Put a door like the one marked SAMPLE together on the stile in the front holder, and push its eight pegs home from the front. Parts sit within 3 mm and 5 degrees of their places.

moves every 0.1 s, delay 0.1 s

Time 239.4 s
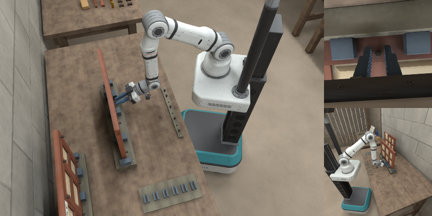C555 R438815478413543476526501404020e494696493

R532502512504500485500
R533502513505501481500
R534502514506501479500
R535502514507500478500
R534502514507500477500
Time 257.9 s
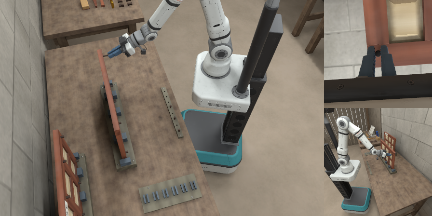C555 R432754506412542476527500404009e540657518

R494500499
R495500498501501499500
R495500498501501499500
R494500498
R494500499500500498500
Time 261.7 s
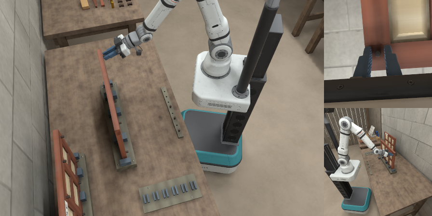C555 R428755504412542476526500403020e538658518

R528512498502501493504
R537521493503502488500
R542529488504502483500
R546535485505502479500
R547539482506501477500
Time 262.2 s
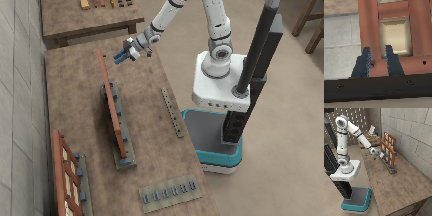C555 R445764501421559481524500403024e546655515

R548540481506500475500
R549540481506500474500
R555543479507500470500
R560547476508499467500
R560546476509499466500
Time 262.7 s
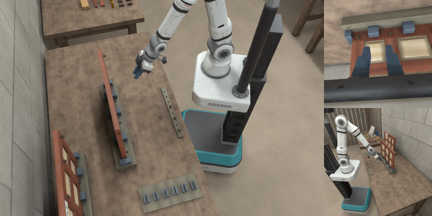C555 R470785492456589490523500403024e545656509

R557542477508498467500
R552537480508498469500
R550535481507498469500
R548533483507499470500
R545530484507499471500
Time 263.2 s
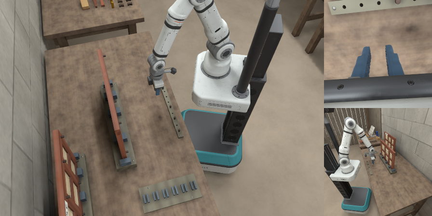C555 R497805481509600503526500403024e528665495

R536525487506499476500
R526521490505500482500
R515514495503500490500
R507508498501500495500
hold
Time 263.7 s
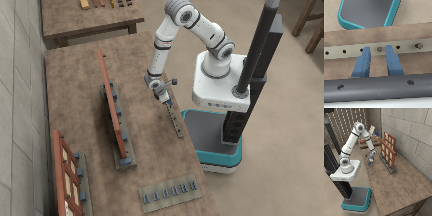C555 R512815476540591511526500404024e517675485

hold
R500500500
hold
hold
R500505500
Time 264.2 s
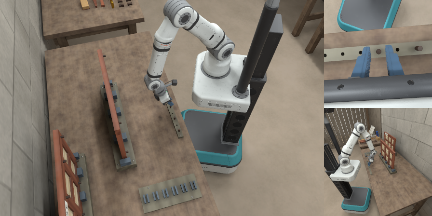C555 R512816476541591511526500404024e517675485

R500510500
R500517500
R500519500
R500516500
R500511500
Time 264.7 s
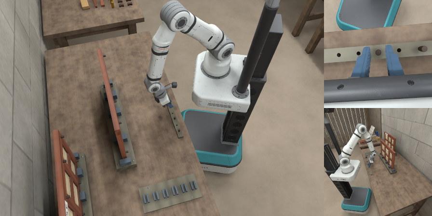C555 R512822476541591511526500403024e512681482

R500505500
hold
hold
R500500500500500500476
hold
hold
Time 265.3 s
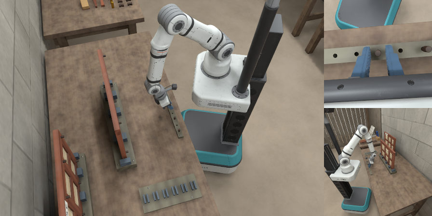C555 R512824476541591511526500403023e511682482

hold
hold
hold
R500498500
R500495500
R500488500
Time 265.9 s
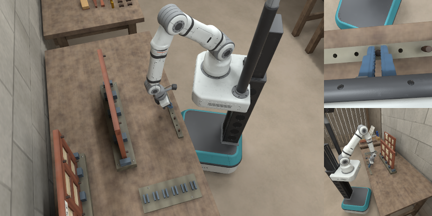C555 R512824476541591511526500403009e511681482

R500480500
R500477500
R501481501
R501488500
R500494500
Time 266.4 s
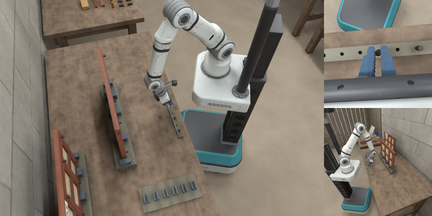C555 R512815476541591511526500403009e517675486

hold
hold
hold
R496497500499500503500
R491493500497500507500
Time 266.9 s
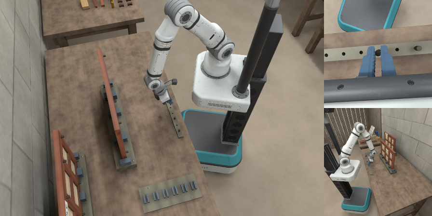C555 R511814476540591511526500403009e518674486

R482486500494500513500
R474480501492501518500
R467474501491501523500
R463471501491501526500
R460468500491501528500
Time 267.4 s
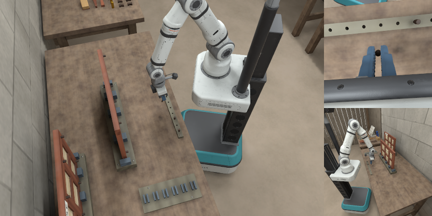C555 R498804476508600498526496403009e532663496

R459466501491501528500
R457464501491501528500
R456462502491501528500
R450456502491501532500
R445450503492501535500
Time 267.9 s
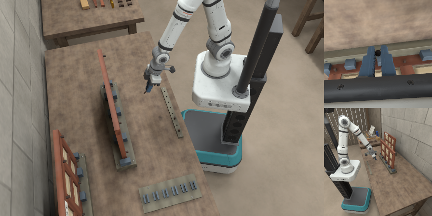C555 R476785477460590483527494404009e548655506

R445448504492501535500
R447449505493501532500
R449452504494502530500
R453456504496502527500
R462468503497501521500
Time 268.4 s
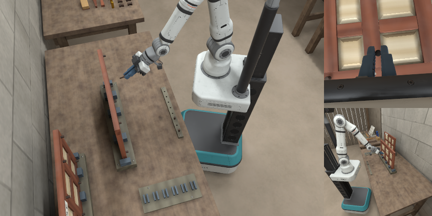C555 R450760479419554476527498404009e551654510

R472479501498500515500
R483491499
R492497499499501503500
R497500499
hold
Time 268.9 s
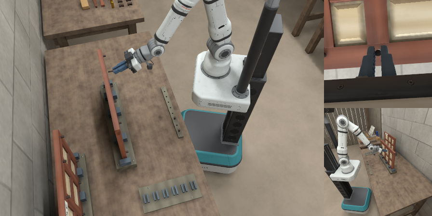C555 R442754479412542476526500403009e546655509

hold
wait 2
R499500500
R498500500
R496500499
R495500499
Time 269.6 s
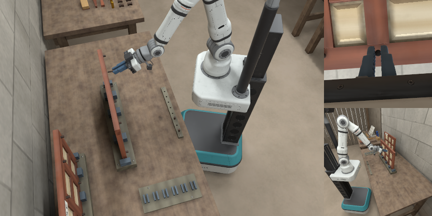C555 R441754479412542476526500403009e545655509

R494500498
R494500498
R494500498501499499500
R494500498
R495500499500500498500
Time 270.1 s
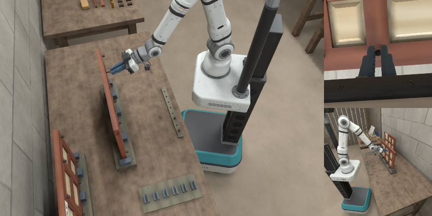C555 R438754478413542476527500404009e543656508

R495500499500500498500
R494500498
R494500498501500499500
R494500498501500498500
R495500499
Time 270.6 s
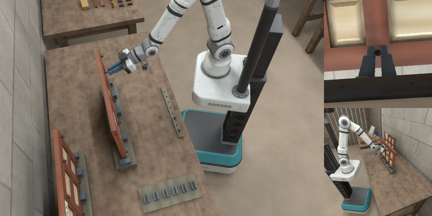C555 R435754477414544476527500404009e543656508

R494500499500500498500
R494500498
R495500498
R495500499
R496500499
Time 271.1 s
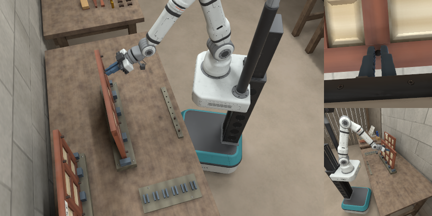C555 R433754477415546476527500404009e541657508

R497500499
R497500499
R496500499
R500500500
R500500500500500500500
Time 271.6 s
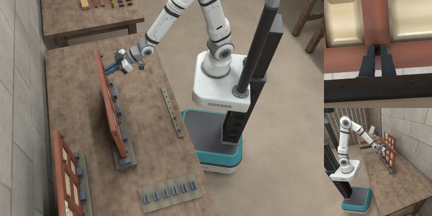C555 R432754476415547476527500404009e541657507

hold
hold
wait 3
R500500500500500501500
R502500500
R504501501500500502500
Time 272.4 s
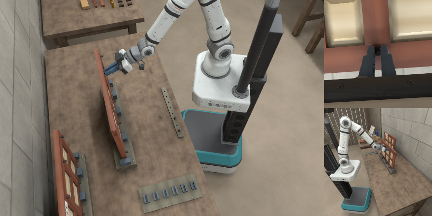C555 R432754476414546476527500404009e541657507

R506501502499500503500
R505501502499500503500
R504500501499500502500
hold
R501500500500500501511
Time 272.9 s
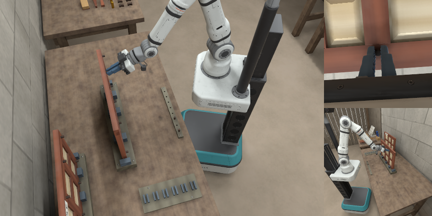C555 R434754477413542476527500404009e541657508

R500500500
hold
hold
R501500501
R505501501
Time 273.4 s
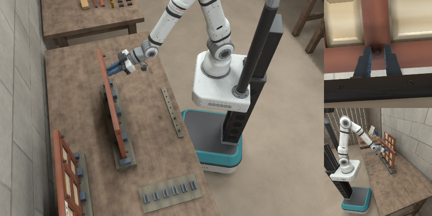C555 R434754477412542476527500404020e541657508

R513502502500500499500
R525508500499500495500
R536517498499499491504
R546529492499499485500
R551538487499499480500
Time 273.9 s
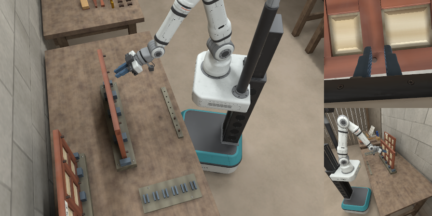C555 R448761476418551474527496404022e547655508

R554544483499499476500
R555546482500498475500
R556545482501498475500
R557545482503498475500
R558545482505498475500
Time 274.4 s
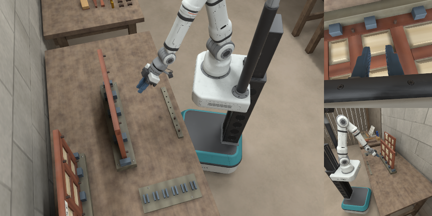C555 R476783468446580474525485404024e548655504

R559547481507497474500
R567553480511497471500
R576558479516496469500
R569552481517496474500
R552540486514496481500
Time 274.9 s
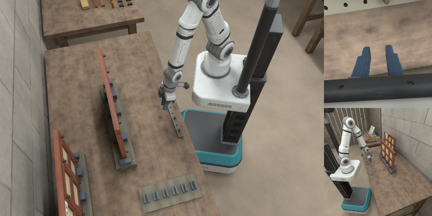C555 R509809458490599491525494403024e538664484

R529525494509498489500
R513514498505499495500
R504506499
hold
hold
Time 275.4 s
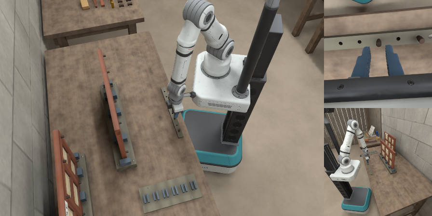C555 R517817457499600500526500404024e535669475

hold
R500505500
R500510500
R500516500500499500500
R499519499
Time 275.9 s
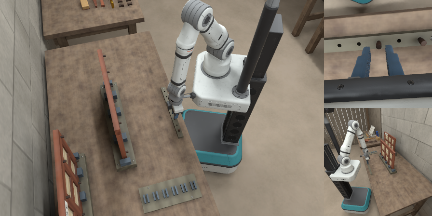C555 R516820457499600500527500404024e532671473

R500517500
R500511500
R500504500
hold
hold
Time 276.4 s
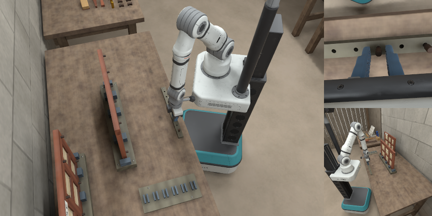C555 R516825456499600500527500404024e529675469

R500500500500500500476
hold
hold
hold
hold
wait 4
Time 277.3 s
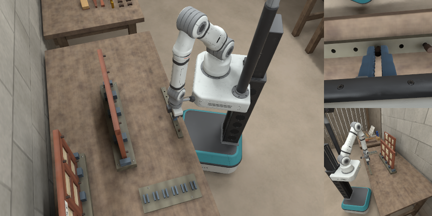C555 R516825456499600500527500404009e529676469

hold
R500498500
R500495500
R500488500
R500481500
R500478500
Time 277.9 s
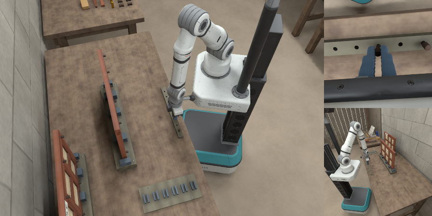C555 R516821456499600500527500404009e532672472

R501481500
R500487500
R500494500
hold
R500500500
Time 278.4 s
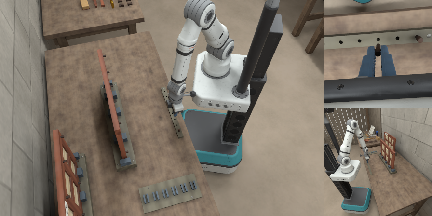C555 R517815456499600500527500404009e536668476

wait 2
R497498499498501501500
R494495498496501502500
R489490497493501505500
R483485495491502509500
R469474490486502517500
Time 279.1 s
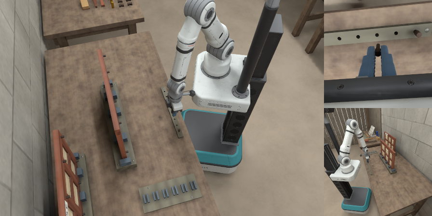C555 R513813456495600493526495404009e537665481

R456463485481502524500
R450457482481502527500
R449456483483502527500
R450456484486502527500
R452455486488502528500
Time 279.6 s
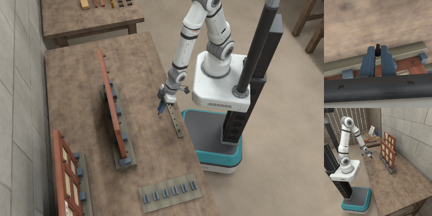C555 R491794448456584467529478407009e545659492

R455456490490502529500
R459458494492503530500
R462461498495504530500
R465463501498505530500
R466465502499506529500
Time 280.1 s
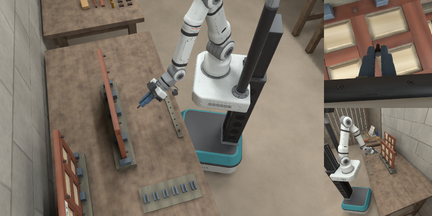C555 R470773445421548461535482408009e543659491

R467465502500506529500
R468466500501507527500
R469469498501507525500
R474477497500506519500
R480487497500504512500
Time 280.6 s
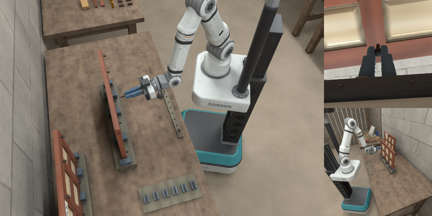C555 R454756445405507471529497404009e535665483

R488494498500502506500
R494499498
hold
hold
hold
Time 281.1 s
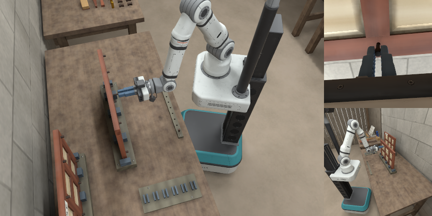C555 R450754444404500473527499404009e532667482

hold
R499499500
R497498499500501500500
R495498499
R494500498
R494500498
R494500499
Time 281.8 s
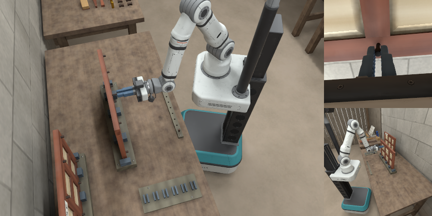C555 R448753444403500474526499403009e532668482

R495499499501500499500
R495500499
R494500499
R494500499500500499500
R494500499500500498500
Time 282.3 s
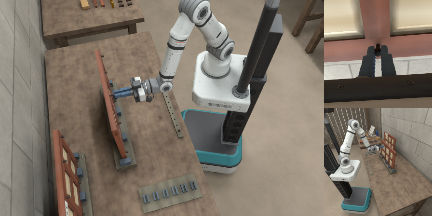C555 R445753443404501474526500404009e531668482

R494500499500500498500
R493500499501500498500
R493500499
R494500499501501498500
R494500499
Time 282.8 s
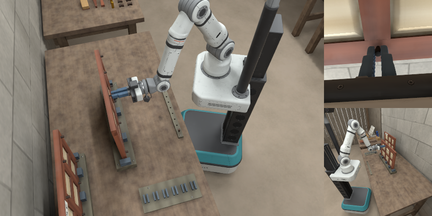C555 R442753442404504473527500404009e531667483

R495500499500500499500
R496500499
R496500500
R496500499
R496500499
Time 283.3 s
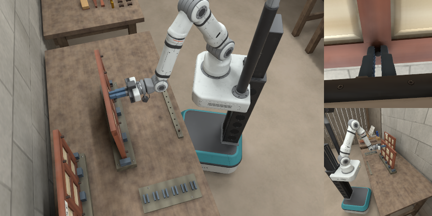C555 R440753442404505473527500404009e530668483

R500500500
hold
hold
hold
hold
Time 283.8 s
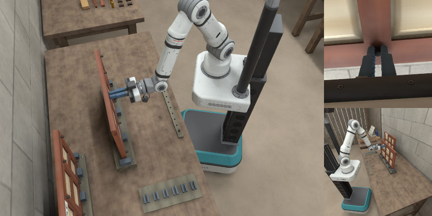C555 R440753442404505474526500404009e530668483

hold
R500500501
R502500501500500501500
R504500502499500503500
R506500502499500503500
R505500502499501503500
R504500502
R503500501499500502500
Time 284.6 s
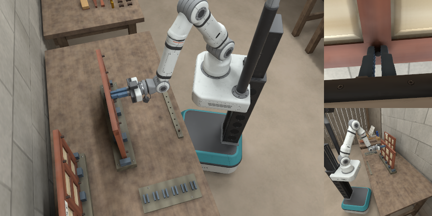C555 R442753442403501474526500403009e530669482

R502500501500500501511
hold
hold
hold
hold
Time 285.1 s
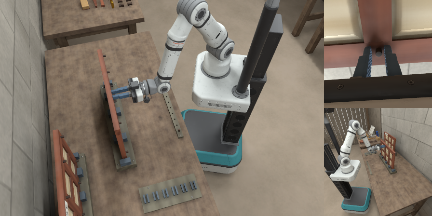C555 R443753443403500474526500403020e530669481

R505500501
R511501502499499499500
R520506502499498495500
R528512502499496490504
R534520499499494484500
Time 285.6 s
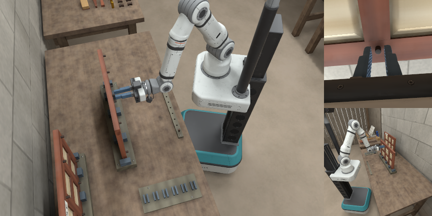C555 R449755443404504472528498404020e533666483

R537528497498493479500
R539534494498492474500
R540537494499493472500
R542538494500493471500
R543539494501494471500
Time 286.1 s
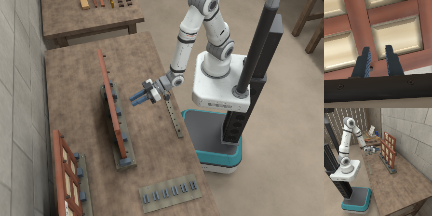C555 R468771441417539461535482408024e542661487

R544539494503495471500
R545538495505496471500
R546538495508496471500
R547538495510497471500
R547539495512497472500
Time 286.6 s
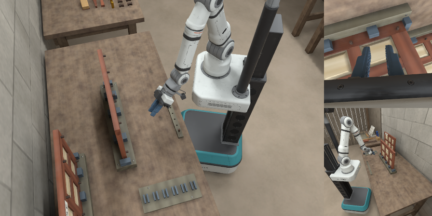C555 R490790438449576460530473409024e546660487

R548538496514497473500
R548538498518497474500
R548537499520498476500
R541532498519498481500
R530525498516497488500
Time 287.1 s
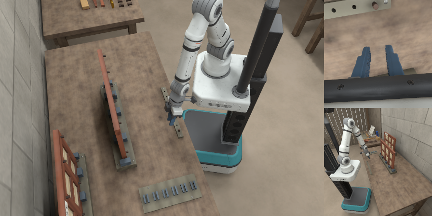C555 R514809437489598484524487404024e542667473

R518517500511498493500
R511512501508499495500
R506507501
R502504500
R501502500
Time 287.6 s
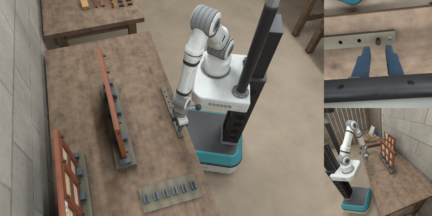C555 R522816437500600500526500403024e541672466

hold
hold
hold
R500504500
R500510500500499500500
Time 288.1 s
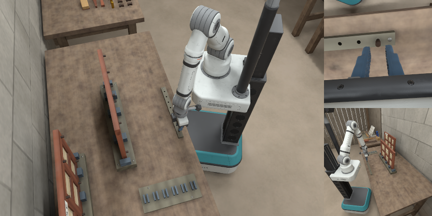C555 R522817437500600500526500403024e541672466

R500517500
R500519500
R500516500
R500511500
hold
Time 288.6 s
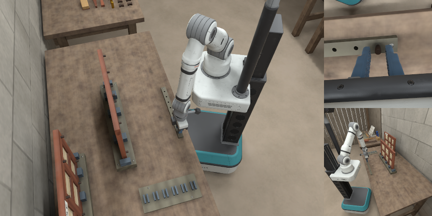C555 R522825437500600500527500404024e537678460

hold
hold
R500500500500500500476
hold
hold
hold
